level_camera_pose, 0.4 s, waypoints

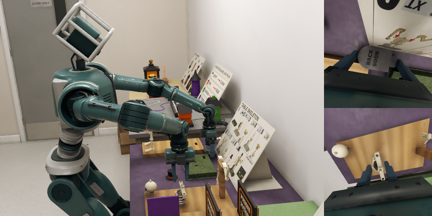R 38 677 1251, 0 100 0, 100 0 9, 36. L 206 758 1680, -1 100 0, 6 0 -100, 110. Base. Camera 775, -2 30 96, 100 5 0
R509669563500600500600500509036 L552689670499600500506500400110 B500500500

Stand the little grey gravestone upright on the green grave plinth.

L552690670499600500506500400070
